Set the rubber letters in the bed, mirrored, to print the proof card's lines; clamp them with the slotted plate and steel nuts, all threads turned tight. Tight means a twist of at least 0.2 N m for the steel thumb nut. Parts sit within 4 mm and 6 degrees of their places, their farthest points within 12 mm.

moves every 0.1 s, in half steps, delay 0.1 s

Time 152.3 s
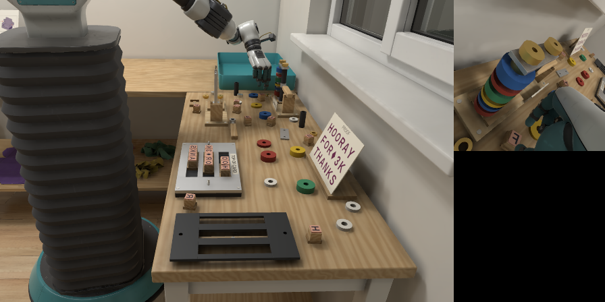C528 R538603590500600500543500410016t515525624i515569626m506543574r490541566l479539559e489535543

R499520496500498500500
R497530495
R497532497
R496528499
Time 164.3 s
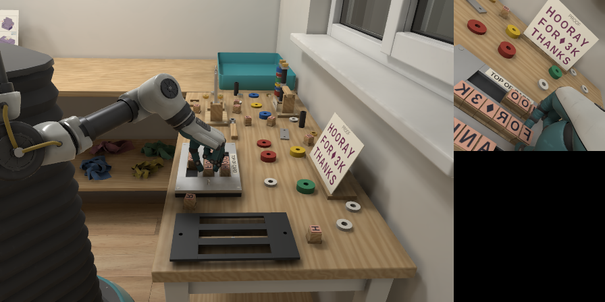C528 R491609433500600500600500507013t516527624i515565626m506545562r490542556l478542551e411567374

Ri500502500m500499505r500500503l500498504
Rm500498507r500499504l500499503
R500486500t499500500m500498508r500498507l501498506
R498464499m500500504
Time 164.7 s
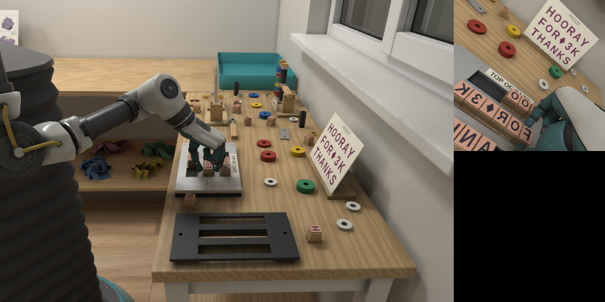C528 R491609433500600500600500507015t516526624i515567626m506543568r490542559l478541554e411567374

R491456474500506500500m500501504r500499505l500500503
R476464433500516500500m500501503r500500502l500500502
R463478398500526500500r500500502l500500502
R459488384500528500500m500500502l501499502
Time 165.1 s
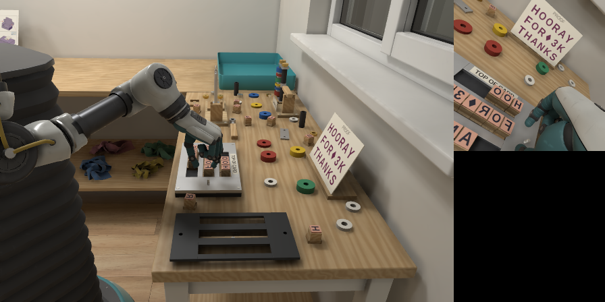C528 R489602425500600500600500500015t515525624i516568626m507543572r490540565l478540558e412565366

R466498403498524499500r500500501
R477508435498516499500
R488510469
R495506490500504500500
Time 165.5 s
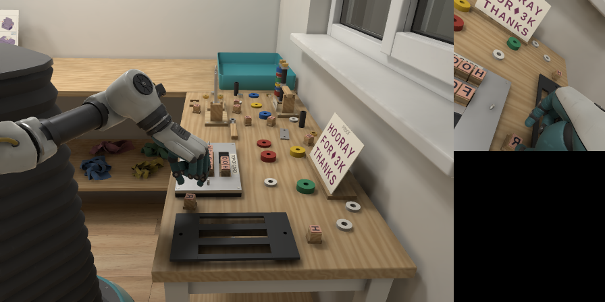C528 R483603406500600500599500485015t515525624i516568626m507543574r490540566l479539559e412553345

hold
hold
R501508504498500501500
R501520504
